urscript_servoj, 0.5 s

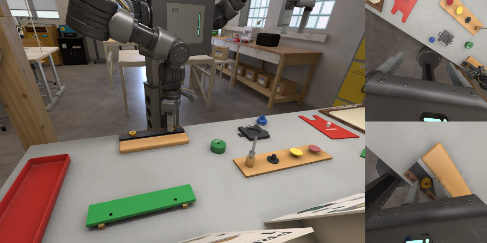R joints 92 37 -117 126 -68 -13 132, 399 -252 43, 0 0 -100, 69 -72 0, 34. L joints 131 17 -114 86 -84 39 152, 546 185 385, 0 0 -100, 0 -100 0, 110. Torso joints 797. Camera 930 -590 414, -70 52 -49, 58 81 3
servoj([1.6038, 0.6491, -2.0345, 2.1915, -1.1886, -0.2316, 2.2972]) # right
rq_move(177) # right
servoj([2.2829, 0.3035, -1.9946, 1.4929, -1.4621, 0.6842, 2.6501]) # left
rq_move(0) # left
set_torso([0.797])

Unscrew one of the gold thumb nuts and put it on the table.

servoj([1.6059, 0.6486, -2.0343, 2.1931, -1.1892, -0.2305, 1.9904]) # right
rq_move(255) # right
servoj([2.2830, 0.3042, -1.9942, 1.4939, -1.4621, 0.6841, 2.6505]) # left
